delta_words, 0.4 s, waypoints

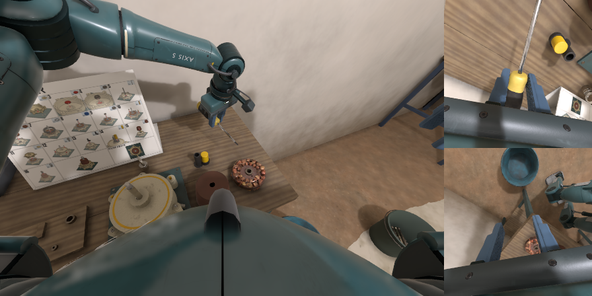R 388 197 202, -3 100 2, -34 1 -94, 45. L -21 348 413, -17 97 19, -72 1 -69, 26. Base. Head 0 50. Camera 491, 0 77 64, 100 0 0

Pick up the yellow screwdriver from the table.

R left 77 up 41 away 31 tipaway 14 ccw 31 tipright 1 open 9 L left 1 up 42 near 28 tipaway 6 cw 36 tipleft 3 close 26 B500500500
